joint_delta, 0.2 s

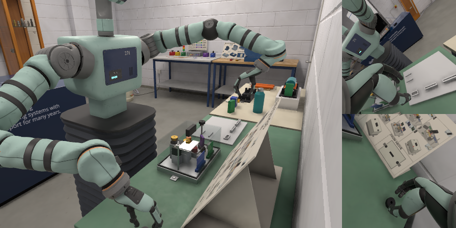R joints 13 66 -25 107 66 -56 34, 449 -355 33, 0 0 -100, 97 26 0, 30, tips 13 20 104, 20 63 105, 6 63 105. L joints 106 42 -137 47 -153 -128 -113, 511 300 213, 0 0 -100, 95 32 0, 35, tips 13 -15 104, 20 -63 106, 6 -63 105. Torso joints 315. Base. Camera 715 -652 469, -49 80 -36, 85 52 -2

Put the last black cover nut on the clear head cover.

R495483493484480515489508t500494500i500502500m500502500 L500500500500500500500499t500500500i500500500m500500500 B500500500
